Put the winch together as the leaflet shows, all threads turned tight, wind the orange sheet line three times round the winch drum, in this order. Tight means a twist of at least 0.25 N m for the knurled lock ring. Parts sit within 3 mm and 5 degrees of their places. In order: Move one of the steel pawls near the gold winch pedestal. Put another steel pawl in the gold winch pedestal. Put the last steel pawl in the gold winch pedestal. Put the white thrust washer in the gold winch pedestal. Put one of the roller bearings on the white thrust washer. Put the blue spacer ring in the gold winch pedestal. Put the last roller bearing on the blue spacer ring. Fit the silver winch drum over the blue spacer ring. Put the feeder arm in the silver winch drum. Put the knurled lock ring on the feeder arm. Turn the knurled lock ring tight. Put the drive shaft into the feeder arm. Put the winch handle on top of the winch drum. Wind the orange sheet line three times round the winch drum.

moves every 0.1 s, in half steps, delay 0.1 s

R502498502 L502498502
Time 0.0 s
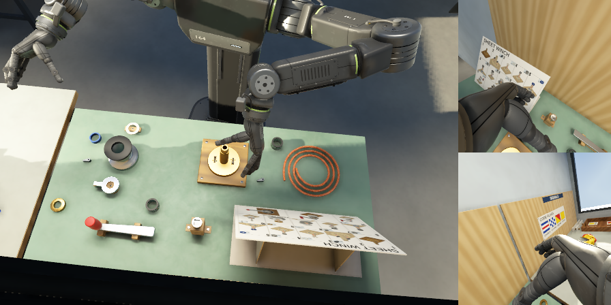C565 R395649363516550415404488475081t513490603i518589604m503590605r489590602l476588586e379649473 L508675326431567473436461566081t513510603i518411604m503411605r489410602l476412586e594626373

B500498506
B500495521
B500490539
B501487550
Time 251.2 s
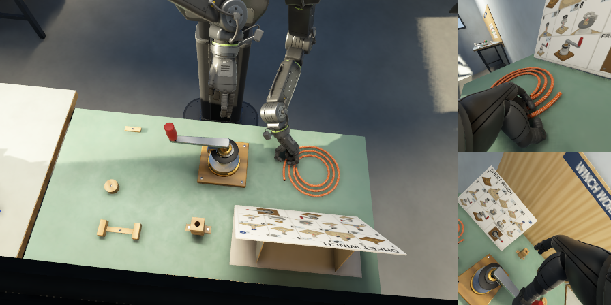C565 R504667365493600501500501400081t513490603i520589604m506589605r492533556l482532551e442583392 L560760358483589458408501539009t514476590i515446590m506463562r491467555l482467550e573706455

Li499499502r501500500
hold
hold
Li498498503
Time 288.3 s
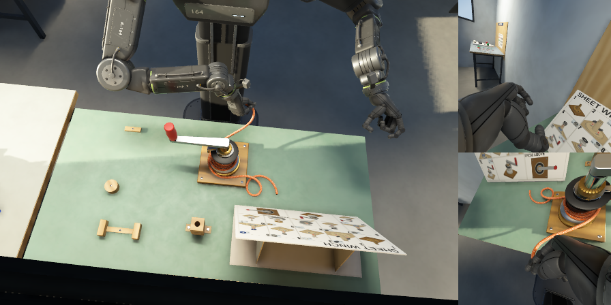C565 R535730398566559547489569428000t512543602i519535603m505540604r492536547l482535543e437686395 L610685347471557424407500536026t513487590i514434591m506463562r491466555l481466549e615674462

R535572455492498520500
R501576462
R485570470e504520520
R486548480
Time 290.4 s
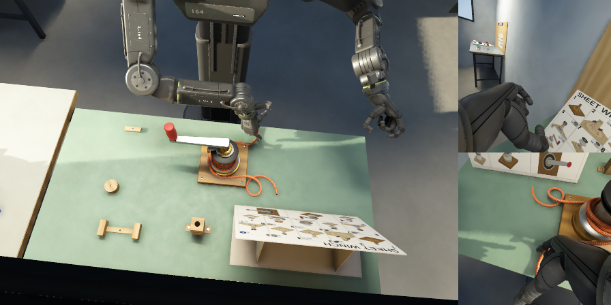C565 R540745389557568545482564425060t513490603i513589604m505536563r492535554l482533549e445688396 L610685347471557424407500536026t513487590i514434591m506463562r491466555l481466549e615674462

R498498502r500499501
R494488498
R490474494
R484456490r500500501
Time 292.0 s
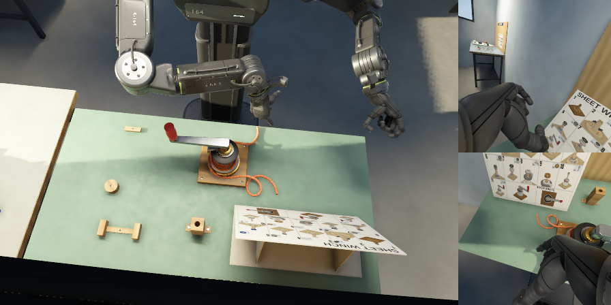C565 R545709384557568545482564425061t512489603i513589604m505537562r492534555l482533550e448659378 L610685347471557424407500536026t513487590i514434591m506463562r491466555l481466549e615674462

hold
hold
hold
R498498502
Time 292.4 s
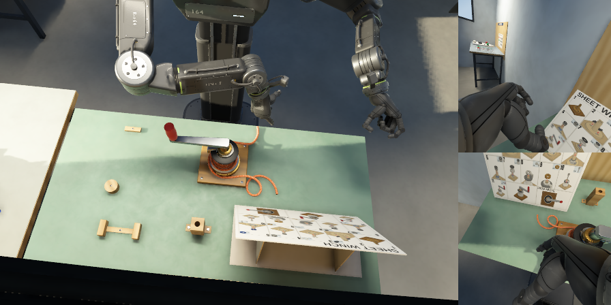C565 R545708384557568545482564425061t512489603i513589604m505537562r492534555l482533550e448659378 L610685347471557424407500536026t513487590i514434591m506463562r491466555l481466549e615674462

hold
hold
hold
hold
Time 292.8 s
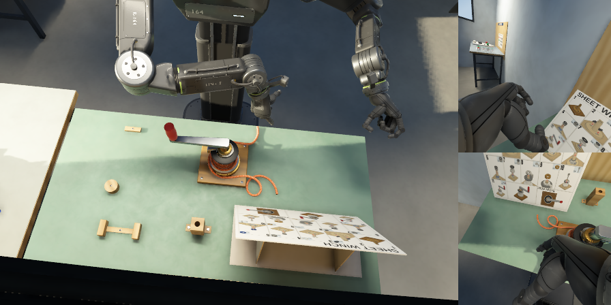C565 R545708384557568545482564425061t512489603i513589604m505537562r492534555l482533550e448659378 L610685347471557424407500536026t513487590i514434591m506463562r491466555l481466549e615674462

done
